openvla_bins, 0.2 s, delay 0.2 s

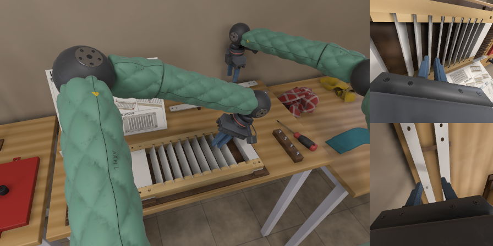R 228 -225 1131, -1 72 69, 32 66 -68, 47. L 119 74 856, -51 64 58, -86 -32 -40, 14. Base. Camera 736, 1 -72 -70

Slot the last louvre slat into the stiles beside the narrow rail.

128 128 128 128 128 128 108 92 126 128 127 149 138 32 128 128 128
